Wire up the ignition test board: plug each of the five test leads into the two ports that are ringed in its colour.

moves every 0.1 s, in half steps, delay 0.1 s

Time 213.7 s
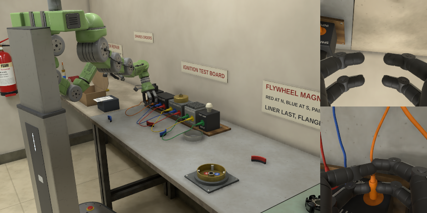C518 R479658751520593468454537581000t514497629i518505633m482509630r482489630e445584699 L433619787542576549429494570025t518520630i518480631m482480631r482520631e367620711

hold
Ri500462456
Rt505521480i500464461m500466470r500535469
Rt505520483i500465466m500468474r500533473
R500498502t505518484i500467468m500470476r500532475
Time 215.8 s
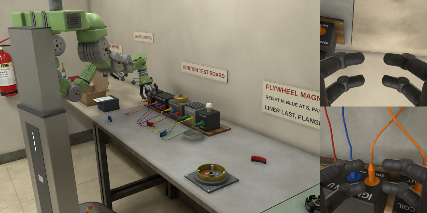C518 R476648755519593468452538579022t519481631i518519631m482520631r482480631e443580701 L433619787542576549429494570025t518520630i518480631m482480631r482520631e367620711

hold
hold
R499498494
R498496492
R498496492
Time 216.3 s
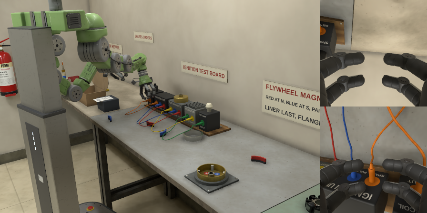C518 R476648755519593468452538579024t519480631i518520631m482520631r482480631e443580701 L433619787542576549429494570025t518520630i518480631m482480631r482520631e367620711

R498496492502502500500
hold
R499498494
hold
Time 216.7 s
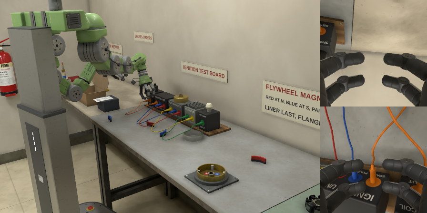C518 R476648754519593468453537580024t519480631i518520631m482520631r482480631e443581699 L433619787542576549429494570025t518520630i518480631m482480631r482520631e367620711

hold
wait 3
R499498494
hold
hold
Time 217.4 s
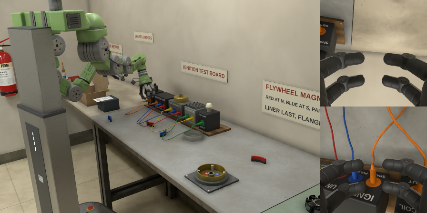C518 R475648754519593468453537580024t519480631i518520631m482520631r482480631e443582699 L433619787542576549429494570025t518520630i518480631m482480631r482520631e367620711

R499496496
hold
Rt500498500i500502500m500502500r500498500 Lt500503500i500497500m500498500r500502500
R499494488504500499500t500493500i500508500m500507500r500493500 L500498490t500508500i500492500m500492500r500508500
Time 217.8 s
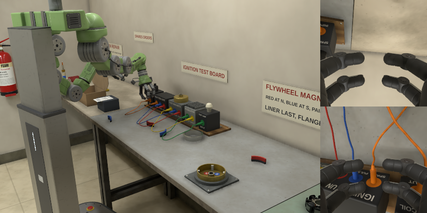C518 R475648754519593468453537580024t519480631i518520631m482520631r482480631e443582699 L433619787542576549429494570025t518520630i518480631m482480631r482520631e367620711

R499488474510498498500t500488501i500513501m500513501r500487501 L498498482500500498500t500513503i500487503m500487503r500513503
R499480455517498494500t500486506i500517509m500516509r500484509 L495498468497502497500t500514508i500483510m500483510r500517510
R500472441523498493500t500485513i500517514m500516514r500484514 L493498458497502497500t500515514i500484514m500484514r500516514
R498468431527496494500t500489513m500511512r500489512 L492498451497502497500
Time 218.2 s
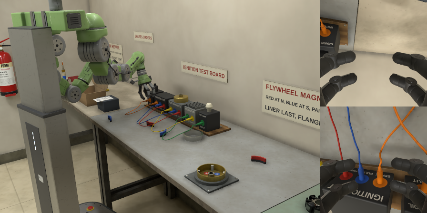C518 R475645750521595475453532582047t519468633i518532634m482532633r482468634e441590690 L432619784543576548429496571050t518533634i518467635m482467635r482533635e366621709

R498464421533496493500r500495506 L493500446497502497500
R498460415537496490500t500498502 L492500442495502495500
R499456406539494490500 L490500435495504495500
R499452398543494489500 L489502429494504493500
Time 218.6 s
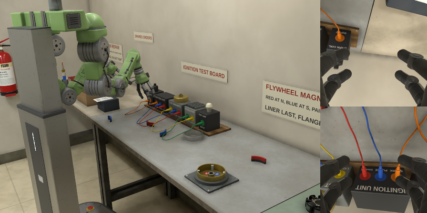C518 R475637732528596504451511587070t519457646i518543645m482543645r482457645e436605666 L430619771547576545430500572070t519543645i518457645m482457645r482543645e361622703

R498450392547494488500 L488502425492504493500
R497450390547494488500 L488500423492504493500
R497454398543494489500 L489500431495502495500
R497460411539496490500 L491502440495502495500
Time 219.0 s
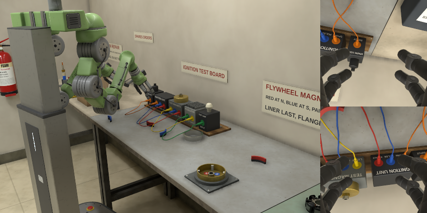C518 R474626711535586537446485583070t519457645i518543645m482543645r482457645e428618636 L428619755552575541432507573070t519543645i518457645m482457645r482543645e352624694

R498468433529498492500 L492502455495502495500
R499480457517498494500 L496500470
R500490480509498496500e486516483 L499500486498502498500e493498497
R500496492 Le497496495
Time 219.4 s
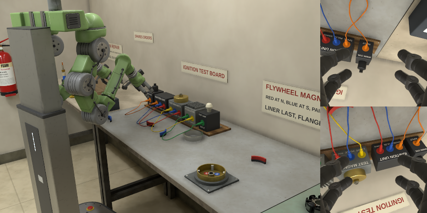C518 R474620699538575554443473578070t519457645i518543645m482543645r482457645e418623618 L427619746554575539433510574070t519543645i518457645m482457645r482543645e346624690

L500500500
hold
hold
hold
R498500500 L498500500
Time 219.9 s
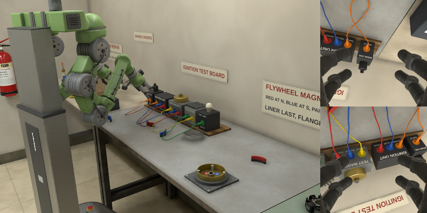C518 R474619698538575554443473578070t519457645i518543645m482543645r482457645e417624617 L427620746555575538434511574070t519543645i518457645m482457645r482543645e345623689

R498500502 L496500501
R498500502
hold
hold
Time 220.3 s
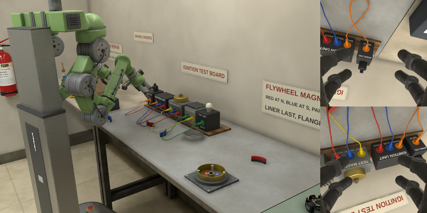C518 R474620699538575554443473578070t519457645i518543645m482543645r482457645e418624617 L426620747555575538434511574070t519543645i518457645m482457645r482543645e345623689

hold
hold
hold
hold
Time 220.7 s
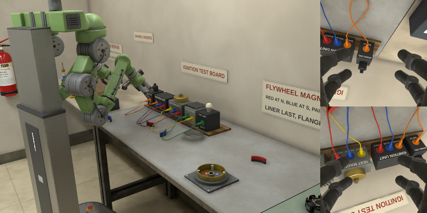C518 R474620699538575554443473578070t519457645i518543645m482543645r482457645e418624617 L426620746555575538434511574070t519543645i518457645m482457645r482543645e345624689

hold
hold
hold
hold
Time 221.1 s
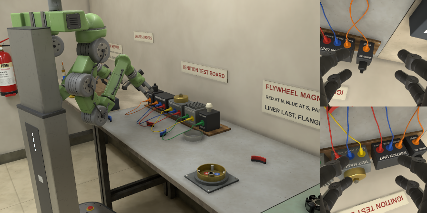C518 R474620699538575554443473578070t519457645i518543645m482543645r482457645e418624617 L426620746555575538434511574070t519543645i518457645m482457645r482543645e345624689

done
